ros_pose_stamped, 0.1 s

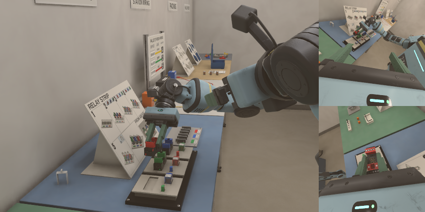R 574 -237 157, 30 72 -62, 91 -42 -4, 27. L 417 180 425, 9 -94 -34, -94 -19 29, 110. Base. Camera 565 683 542, -1 -96 -28, -100 2 -3
right_pose: {position: {x: 0.5741, y: -0.2366, z: 0.1569}, orientation: {x: -0.763, y: -0.479, z: -0.355, w: 0.250}}
right_gripper: {position: 0.0275}
left_pose: {position: {x: 0.4168, y: 0.1795, z: 0.4253}, orientation: {x: 0.684, y: -0.448, z: 0.359, w: 0.450}}
left_gripper: {position: 0.1100}
base: {forward: 0.0000, left: 0.0000, turn_left: 0.000}

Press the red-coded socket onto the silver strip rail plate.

right_pose: {position: {x: 0.5607, y: -0.2692, z: 0.1920}, orientation: {x: -0.774, y: -0.418, z: -0.395, w: 0.264}}
right_gripper: {position: 0.0000}
left_pose: {position: {x: 0.4165, y: 0.1795, z: 0.4255}, orientation: {x: 0.684, y: -0.448, z: 0.359, w: 0.450}}
base: {forward: 0.0001, left: -0.0001, turn_left: 0.000}
